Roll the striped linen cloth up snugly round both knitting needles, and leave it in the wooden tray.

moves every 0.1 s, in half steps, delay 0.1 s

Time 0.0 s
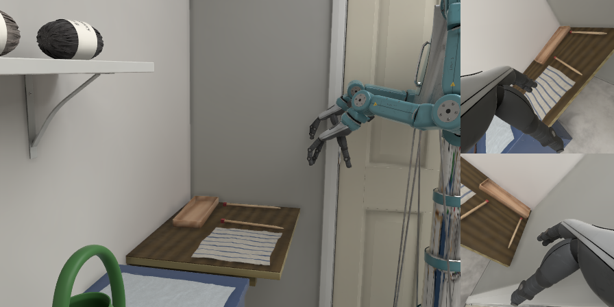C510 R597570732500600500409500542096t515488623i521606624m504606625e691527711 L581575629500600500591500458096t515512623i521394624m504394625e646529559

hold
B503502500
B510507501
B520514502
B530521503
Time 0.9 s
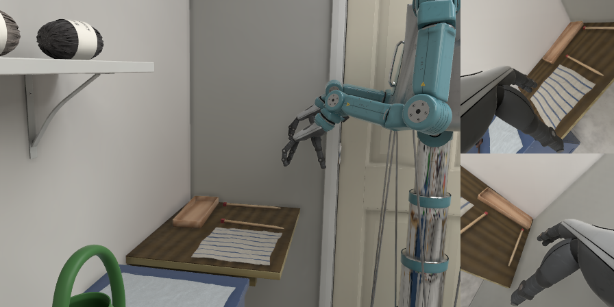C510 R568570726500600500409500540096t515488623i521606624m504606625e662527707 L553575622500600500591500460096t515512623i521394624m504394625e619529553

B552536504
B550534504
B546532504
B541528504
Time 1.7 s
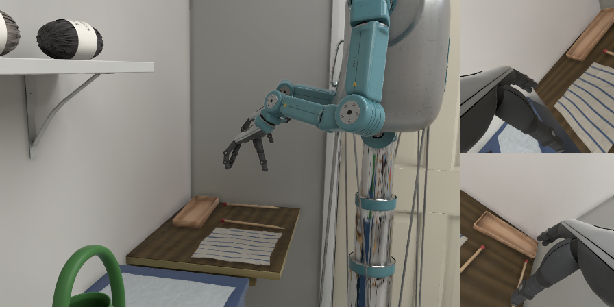C510 R525570716500600500408500539096t515488623i521606624m504606625e620527699 L512575612500600500592500461096t515512623i521394624m504394625e580529545

hold
hold
hold
hold
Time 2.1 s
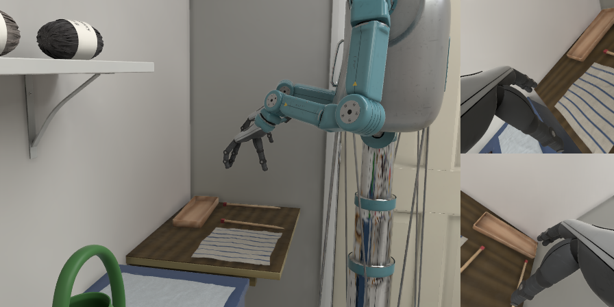C510 R526569716500600500408500539096t515488623i521606624m504606625e620527699 L514575613500600500592500461096t515512623i521394624m504394625e580529545

hold
hold
hold
R499498492500514500500t500503501i500497501m500497500 L499494496t500497501i500503501m500503500
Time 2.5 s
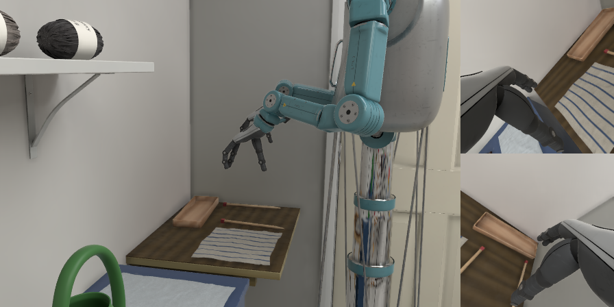C510 R526570716500600500408500539096t515488623i521606624m504606625e620527699 L513575612500600500592500461096t515512623i521394624m504394625e580529545

R496496483500528500500t500508501i500492501m500491500e491506477 L493490489500498500500t500492501i500508501m500509500
R495494475500540500500t500512501i500489501m500488500e487504480 L488484482500496500500t500488501i500511501m500512500
R496492473500548500500t500512500i500488500m500488500e480500485 L487478480500496500500t500488500i500512500m500512500
R496492471500550500500t500511500i500489500m500488500e472496486 L485472476500496500500t500489500i500511500m500512500
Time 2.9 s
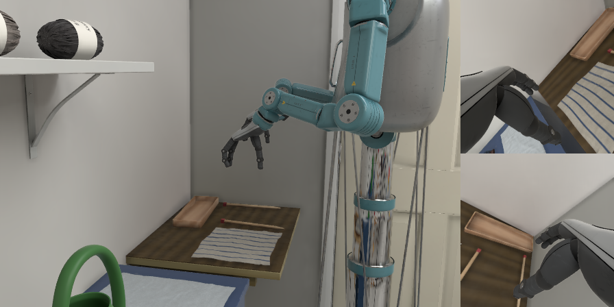C510 R525569712500600500419500558083t515498625i521595626m504596625e619528695 L511572610500600500593500463083t515502625i521405626m504404625e579529544

R494494471500550500500t500512500i500489500m500488500e467494487 L482468471500494500500t500488500i500511500m500512500
R494494471500550500500t500514500i500489500m500488500e461492488 L480464467500492500500t500486500i500511500m500512500
R494492471500552500500t500512500i500489500m500488500e457490490 L479462465500492500500t500488500i500511500m500512500
R496492473500552500500t500511500i500488500m500488500e453486489 L479462465500492500500t500489500i500512500m500512500
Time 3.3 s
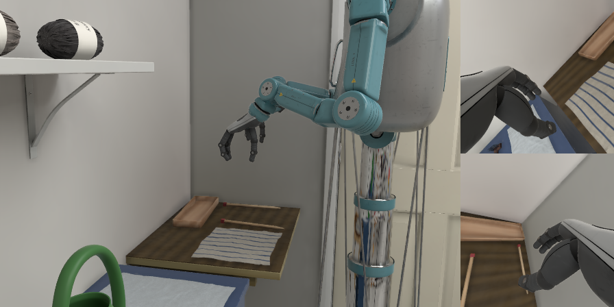C510 R524567705500600500450500586050t515515624i521580626m504579625e610526692 L507564602500600500595500468050t515485624i521420626m504421625e577527539

R496492473500550500500t500509500i500488500m500488500e451486477 L479460465500492500500t500491500i500512500m500512500
R494494471500550498500t500509500i500494500m500495500e451486463 L478460467500492500500t500491500i500506500m500505500
R494494469498550498500t500503500i500495500m500496500e449484462 L478462467500494500500t500497500i500505500m500504500
R494492469500550500500t500503500m500498500e449478477 L480466469500494500500t500497500m500502500
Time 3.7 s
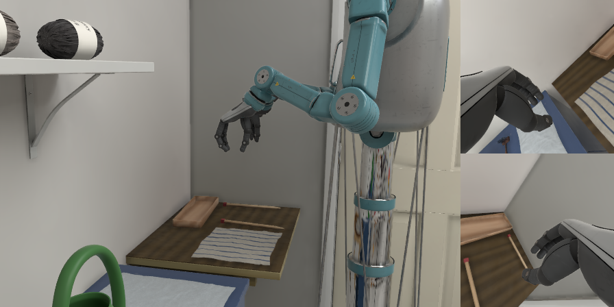C510 R523565699500600500485500599030t515524625i521569626m504570625e600523685 L503556595500600500596500473030t515476625i521431626m504431625e574525535

R496492471500550500500t500502499i500496499e448472484 L484470471498494500500t500497499i500504499m500503499
R496494473500550500500t500507498i500495498m500497499e447468486 L487476478t500498500i500501500m500501500
R495494475500548500500t500501500i500501500m500499500e449466487 L490482482500496500500
R495494479500538500500i500502501e459472492 L492486487i500499500
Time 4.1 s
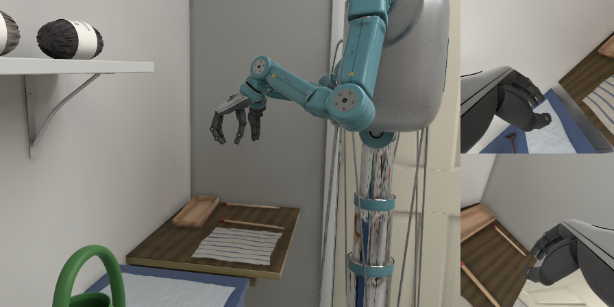C510 R522564693500600500521500598022t515529623i521565624m504567625e589517682 L500550590500600500597500477026t515474624i521433626m504433625e572523533

R498494486500526500500e472478498 L495492491500498500500
R499498494500514500500e486488500 L497496495
hold
hold
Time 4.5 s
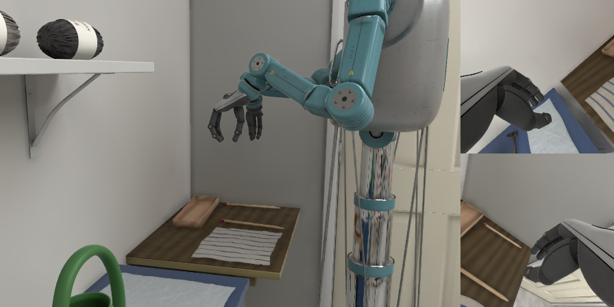C510 R522563692500600501534500594026t515526624i521567626m504567625e585514682 L499549589500600500597500477026t515474625i521433625m504433625e571523532

hold
hold
R500504500 L500504500
R500512500e498510512 L500512500e501516504
R500522500e495520518 L502522500e503528507
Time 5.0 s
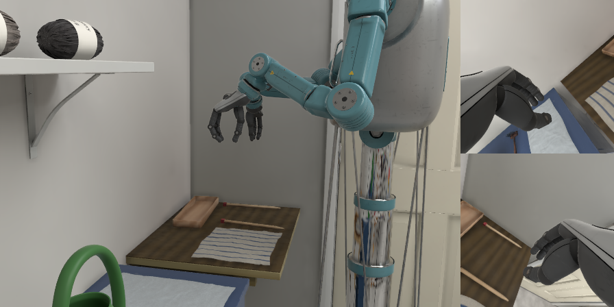C510 R522564691500600500533500594026t515526624i521567626m504567625e585515682 L499550589500600500597500477026t515474625i521433625m504433625e571524533

R500530502e495528518 L500530502e501536504
R500538500e496532514 L500538502e501540504
R500546500e499538508 L500546500e505544505
R500552500e500542500 L500552498e508546503
